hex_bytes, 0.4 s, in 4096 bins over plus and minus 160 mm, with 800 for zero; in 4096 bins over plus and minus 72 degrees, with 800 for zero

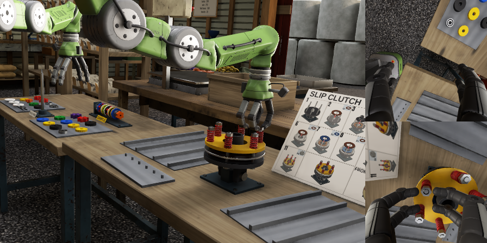R 226 272 1147, 0 100 -1, -63 0 -78, 24, tips 19 -20 130, 18 20 130, -18 19 131, -18 -19 130. L -427 214 1585, 0 100 0, 46 -1 89, 126, tips 19 74 147, 18 -74 147, -18 -74 146, -18 74 147. Base. Camera 1250, 1 22 98, 100 -6 0

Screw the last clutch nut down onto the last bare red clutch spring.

8558AE8007FF803273CFA800800800800800800800800800800800800800800800800800800000800800800800800800800800800800800800800800800
